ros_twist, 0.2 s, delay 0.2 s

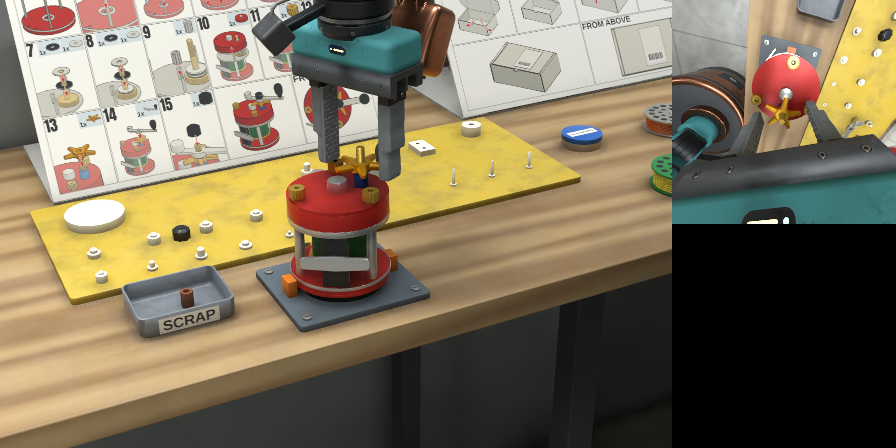R 579 278 130, 0 0 -100, 99 11 0, 60. Base. Camera -62 898 515, 66 -60 -45, -69 -73 -3

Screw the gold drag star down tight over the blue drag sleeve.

twist: {linear: {x: -0.005, y: 0.003, z: 0.003}, angular: {x: 0.02, y: -0.03, z: 2.07}}
gripper: {position: 0.060}
cmd_vel: {linear: {x: 0.000, y: 0.000}, angular: {z: 0.00}}
